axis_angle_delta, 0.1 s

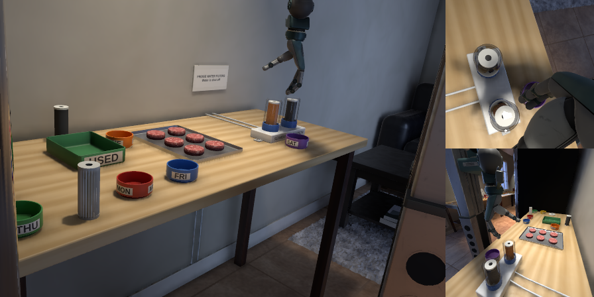R 409 -436 207, 60 15 -79, -74 -26 -61, 94, tips 15 -7 125, 21 101 125, 4 102 126. Camera -28 836 361, 41 -86 -30, -88 -46 11

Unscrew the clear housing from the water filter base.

position: 0.1 -0.1 -2.2; rotation: 0.11 0.03 -0.99 24.2; gripper: 9.3; thumb: 0.0 0.0 0.0; index: 0.0 0.0 -0.1; middle: 0.0 0.0 0.0
